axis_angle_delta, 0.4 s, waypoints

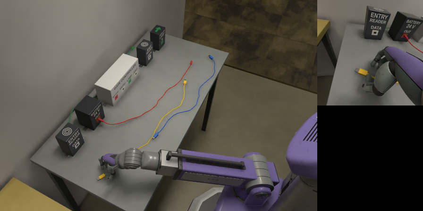R 640 290 24, 15 39 -91, 90 -43 -4, 11, tips 18 27 104, 18 68 105, 6 36 86, -8 32 78, -18 32 70. Base. Camera 151 673 1156, 32 -57 -76, -87 -49 0

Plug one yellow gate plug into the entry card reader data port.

position: 0.7 1.4 -2.3; rotation: -0.08 0.02 1.00 2.1; gripper: 0.4; thumb: 0.0 0.5 0.0; index: 0.0 -0.5 -0.1; middle: 0.0 0.0 0.0; ring: 0.0 0.0 0.0; little: 0.0 0.0 0.0
